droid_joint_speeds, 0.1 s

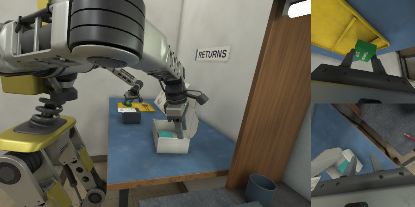R joints 102 34 -108 105 -97 62 -84, 486 -86 951, 29 17 -94, -35 -90 -27, 40. L joints 94 99 -124 101 59 -90 -36, 188 612 843, -41 45 -79, -73 -68 0, 48. Torso joints 410. Base. Camera 359 -588 1174, 5 97 -25, 99 -2 10

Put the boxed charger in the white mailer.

[0.00, 0.00, 0.00, 0.00, 0.00, 0.00, 0.00, 0.63, 0.10, -0.31, 0.31, 0.39, 0.30, -0.63, 0.40, 0.61, 0.000, 0.000, 0.000, 0.00]
